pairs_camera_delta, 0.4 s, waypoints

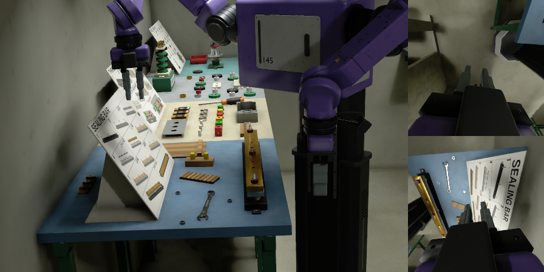R -179 -108 1461, 8 95 31, -99 9 -4, 22. L 242 105 1181, 6 95 31, 17 -32 93, 26. Base. Camera 655, -6 -95 -31

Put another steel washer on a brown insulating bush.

R: position x=-126 y=-4 z=+41 rotation rx=+0.6 ry=+7.0 rz=+2.8 | L: position x=+0 y=+0 z=+0 | base forward=+0 left=+0 turn_left=+0.0
